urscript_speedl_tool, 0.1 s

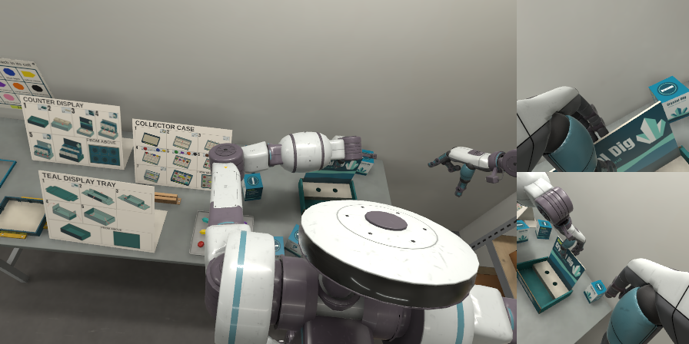R 735 855 632, 0 100 0, -43 0 90, 78, tips 21 -11 153, 22 121 155, 9 54 93. L 437 1066 849, 2 100 2, -2 2 -100, 37, tips 22 -29 153, 30 -86 155, 6 -87 155. Base. Camera 1269, 8 81 58, 100 -9 0

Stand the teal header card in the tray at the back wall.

speedl(in_tool([0.000, 0.000, 0.000, 0.00, 0.00, 0.00]), a=5) # right
rq_move(86) # right
set_thumb([0.000, 0.000, 0.000]) # right
set_index([0.000, 0.000, 0.000]) # right
set_middle([0.000, 0.000, 0.000]) # right
speedl(in_tool([0.002, -0.002, -0.105, 0.00, 0.00, 0.00]), a=5) # left
rq_move(175) # left
set_thumb([0.000, 0.000, 0.000]) # left
set_index([0.000, 0.000, 0.000]) # left
set_middle([0.000, 0.000, 0.000]) # left
set_base([0.000, 0.000, 0.00])
